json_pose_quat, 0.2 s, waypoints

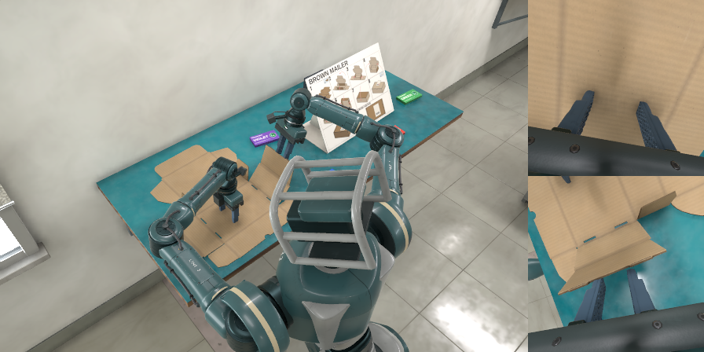R 500 -271 131, 0 33 -94, 99 -12 -4, 31. L 485 -23 15, 0 1 -100, -100 -5 0, 59. Base. Camera -300 463 1128, 54 -44 -71, -63 -78 0
{"right": {"position": [0.500, -0.271, 0.131], "rotation": [0.128, -0.740, -0.651, -0.111], "gripper": 0.031}, "left": {"position": [0.485, -0.023, 0.015], "rotation": [0.003, -0.725, 0.689, 0.003], "gripper": 0.059}, "base": [0.000, 0.000, 0.000]}

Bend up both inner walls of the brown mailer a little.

{"right": {"position": [0.501, -0.284, 0.141], "rotation": [0.124, -0.794, -0.586, -0.107], "gripper": 0.060}, "left": {"position": [0.479, -0.013, 0.025], "rotation": [0.001, -0.724, 0.689, 0.007], "gripper": 0.019}}
